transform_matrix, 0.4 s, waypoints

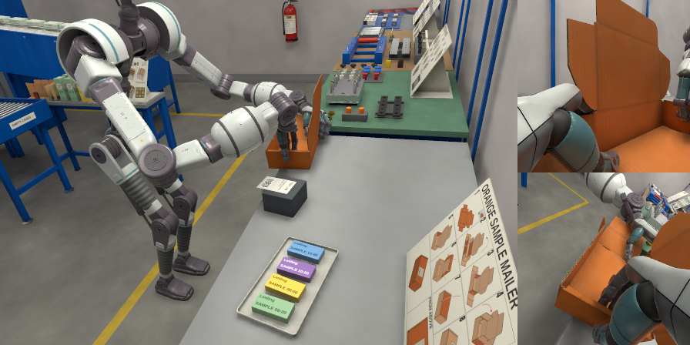R 683 -16 863, 2 -9 -100, -5 99 -9, 29, tips 22 34 153, 30 82 155, 6 86 154. L 739 224 833, 18 -73 -66, -84 23 -49, 35, tips 28 -32 152, 29 -89 156, 6 -86 154. Base. Camera 1089 -1250 1565, -34 79 -51, 93 34 -10
right matrix: -0.999 -0.046 0.016 0.683 -0.048 0.995 -0.093 -0.016 -0.012 -0.093 -0.996 0.863; gripper: 0.029; thumb: 0.022 0.034 0.153; index: 0.030 0.082 0.155; middle: 0.006 0.086 0.154
left matrix: -0.508 -0.842 0.181 0.739 -0.646 0.234 -0.727 0.224 0.569 -0.486 -0.663 0.833; gripper: 0.035; thumb: 0.028 -0.032 0.152; index: 0.029 -0.089 0.156; middle: 0.006 -0.086 0.154
base: 0.000 0.000 0.000

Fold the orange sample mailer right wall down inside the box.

right matrix: -0.999 -0.054 -0.006 0.685 -0.054 0.991 0.119 -0.021 -0.001 0.119 -0.993 0.898; gripper: 0.028; index: 0.030 0.081 0.155; middle: 0.006 0.083 0.154
left matrix: -0.535 -0.822 0.194 0.739 -0.591 0.200 -0.781 0.218 0.603 -0.533 -0.593 0.820; gripper: 0.039; thumb: 0.021 -0.026 0.153; index: 0.029 -0.084 0.155
